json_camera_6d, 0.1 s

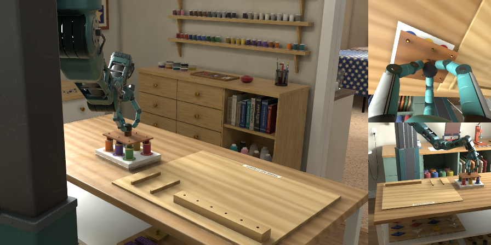R -206 11 1540, 21 95 24, 58 8 -81, 31, tips 0 -23 152, 20 11 152, -21 12 152. Base. Camera 1404, 2 -96 -27
{"arm": {"position": [-0.206, 0.011, 1.540], "rotation": [0.785, -0.307, 0.538, 0.584, 0.076, -0.808], "gripper": 0.031, "thumb": [0.000, -0.023, 0.152], "index": [0.020, 0.011, 0.152], "middle": [-0.021, 0.012, 0.152]}, "base": [0.000, 0.000, 0.000]}

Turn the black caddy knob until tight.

{"arm": {"position": [-0.205, 0.013, 1.539], "rotation": [0.387, -0.391, 0.835, 0.902, -0.026, -0.431], "gripper": 0.028, "thumb": [0.000, -0.023, 0.152], "index": [0.019, 0.010, 0.151], "middle": [-0.020, 0.011, 0.151]}, "base": [0.000, 0.000, 0.000]}
